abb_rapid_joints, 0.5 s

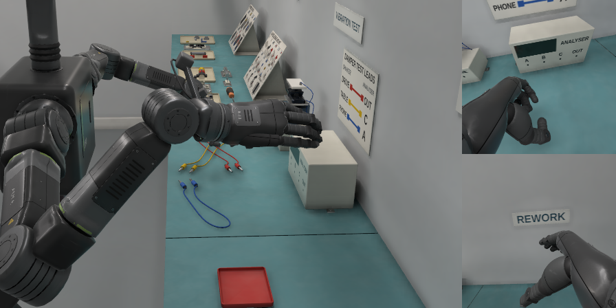R joints 18 72 23 112 -93 59 -134, 453 -377 484, 49 63 -61, 87 -29 39, 96, tips 15 -12 123, 21 106 124, 4 106 125, -13 107 122, -28 104 102. L joints 30 85 -50 81 124 -36 -9, 436 505 114, 3 -47 -88, -99 -16 5, 18, tips 17 -23 107, 17 -69 108, 6 -44 75, -10 -40 66, -22 -39 60. Torso joints 344. Base. Camera 279 -1304 823, 9 92 -37, 100 -9 2
T_ROB_R: MoveAbsJ [18.2,71.9,23.4,112.5,-93.5,59.1,-133.8], vmax, fine, tool0;
T_ROB_R: g_MoveTo 96.0;
T_ROB_R: Set_thumb [14.9,-12.0,123.1];
T_ROB_R: Set_index [21.1,105.6,124.2];
T_ROB_R: Set_middle [3.9,106.3,125.3];
T_ROB_R: Set_ring [-12.6,106.7,121.6];
T_ROB_R: Set_little [-28.2,104.4,102.2];
T_ROB_L: MoveAbsJ [30.1,85.0,-50.0,81.4,123.7,-35.8,-8.6], vmax, fine, tool0;
T_ROB_L: g_MoveTo 18.4;
T_ROB_L: Set_thumb [17.1,-23.0,106.9];
T_ROB_L: Set_index [17.1,-69.5,108.0];
T_ROB_L: Set_middle [6.0,-43.5,74.7];
T_ROB_L: Set_ring [-10.1,-40.1,66.4];
T_ROB_L: Set_little [-21.7,-39.5,59.8];
Set_torso [343.8];
Set_base [0.0,0.0,0.0];

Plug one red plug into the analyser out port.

T_ROB_L: MoveAbsJ [26.7,83.0,-49.8,73.6,128.6,-33.0,-16.5], vmax, fine, tool0;
T_ROB_L: g_MoveTo 14.5;
T_ROB_L: Set_thumb [17.1,-26.0,105.9];
T_ROB_L: Set_index [17.6,-64.4,106.6];
T_ROB_L: Set_middle [6.1,-43.4,73.1];
T_ROB_L: Set_ring [-10.0,-40.1,64.9];
T_ROB_L: Set_little [-21.1,-39.5,58.8];
Set_base [-0.1,0.0,0.0];
